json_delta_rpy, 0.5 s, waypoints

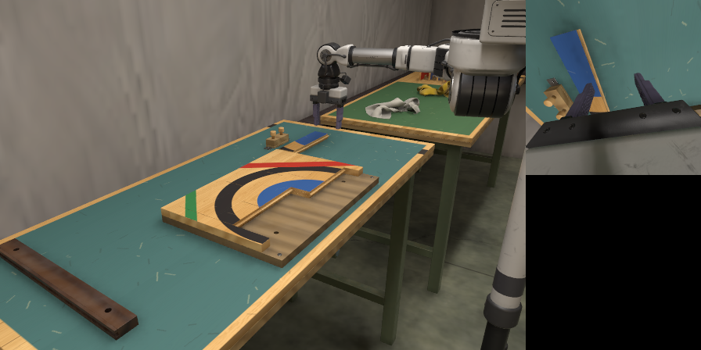R 737 -318 87, 0 0 -100, -100 2 0, 72. Base. Camera 88 917 488, 55 -74 -39, -81 -59 -3

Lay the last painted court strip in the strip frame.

{"arm": {"position": {"x": 71.5, "y": 22.0, "z": -21.6}, "rotation": {"roll": -0.2, "pitch": -0.4, "yaw": 0.1}}, "base": {"forward": 0.1, "left": 0.2, "turn_left": 0.0}}
